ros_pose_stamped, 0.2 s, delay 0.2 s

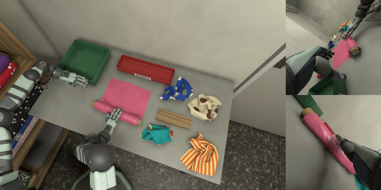R 517 3 4, 46 -3 -89, 88 -5 46, 25, tips 47 87 63, 23 120 82, 3 129 86, -14 122 82. L 622 241 116, 7 -34 -94, -17 92 -34, 70, tips 12 2 104, 18 -81 106, 3 -81 105, -11 -81 102. Base. Camera 332 -249 957, 39 15 -91, 34 -94 -1
right_pose: {position: {x: 0.5165, y: 0.0031, z: 0.0045}, orientation: {x: 0.706, y: 0.666, z: 0.162, w: 0.176}}
right_gripper: {position: 0.0248}
right_thumb: {thumb_x: 0.0468, thumb_y: 0.0872, thumb_z: 0.0626}
right_index: {index_x: 0.0227, index_y: 0.1203, index_z: 0.0816}
right_middle: {middle_x: 0.0034, middle_y: 0.1290, middle_z: 0.0856}
right_ring: {ring_x: -0.0144, ring_y: 0.1218, ring_z: 0.0821}
left_pose: {position: {x: 0.6220, y: 0.2412, z: 0.1160}, orientation: {x: -0.091, y: 0.980, z: -0.173, w: 0.019}}
left_gripper: {position: 0.0698}
left_thumb: {thumb_x: 0.0121, thumb_y: 0.0016, thumb_z: 0.1044}
left_index: {index_x: 0.0177, index_y: -0.0808, index_z: 0.1058}
left_middle: {middle_x: 0.0031, middle_y: -0.0807, middle_z: 0.1054}
left_ring: {ring_x: -0.0110, ring_y: -0.0806, ring_z: 0.1023}
base: {forward: 0.0000, left: 0.0000, turn_left: 0.000}

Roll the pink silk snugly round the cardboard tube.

right_pose: {position: {x: 0.5163, y: 0.0031, z: 0.0013}, orientation: {x: 0.706, y: 0.666, z: 0.162, w: 0.176}}
right_gripper: {position: 0.0249}
right_thumb: {thumb_x: 0.0476, thumb_y: 0.0870, thumb_z: 0.0624}
right_index: {index_x: 0.0228, index_y: 0.1204, index_z: 0.0814}
right_middle: {middle_x: 0.0033, middle_y: 0.1289, middle_z: 0.0857}
right_ring: {ring_x: -0.0146, ring_y: 0.1215, ring_z: 0.0824}
left_pose: {position: {x: 0.6221, y: 0.2412, z: 0.1159}, orientation: {x: -0.091, y: 0.980, z: -0.173, w: 0.019}}
left_gripper: {position: 0.0694}
left_thumb: {thumb_x: 0.0122, thumb_y: 0.0016, thumb_z: 0.1044}
left_index: {index_x: 0.0176, index_y: -0.0810, index_z: 0.1058}
left_middle: {middle_x: 0.0031, middle_y: -0.0809, middle_z: 0.1054}
left_ring: {ring_x: -0.0110, ring_y: -0.0808, ring_z: 0.1023}
base: {forward: 0.0000, left: -0.0001, turn_left: 0.000}
